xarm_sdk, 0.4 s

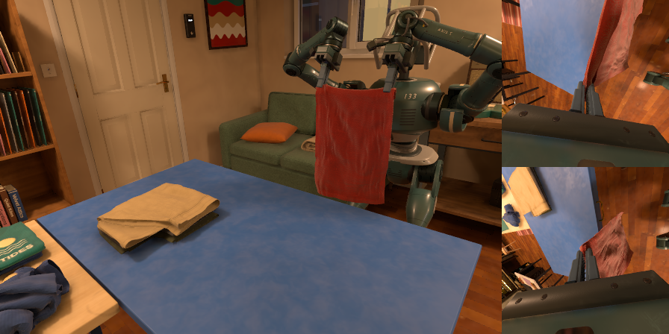R 440 -146 1145, 48 0 -88, -88 0 -48, 4. L 439 87 1143, 47 0 -88, -88 0 -47, 5. Base. Camera 1454 443 1311, -67 -64 -37, -67 74 -6
right.set_servo_cartesian([439.8, -146.3, 1144.8, -151.6, -0.3, -89.8])
right.set_gripper_position(32)
left.set_servo_cartesian([439.4, 86.9, 1142.5, -151.8, 0.3, -90.1])
left.set_gripper_position(41)
base.move(0.0, 0.0, 0.0)

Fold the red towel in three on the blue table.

right.set_servo_cartesian([440.1, -147.1, 1144.7, -151.5, -0.3, -89.7])
right.set_gripper_position(0)
left.set_servo_cartesian([440.0, 86.1, 1142.6, -151.7, 0.4, -90.1])
left.set_gripper_position(53)
base.move(-22.0, 39.3, 0.5)
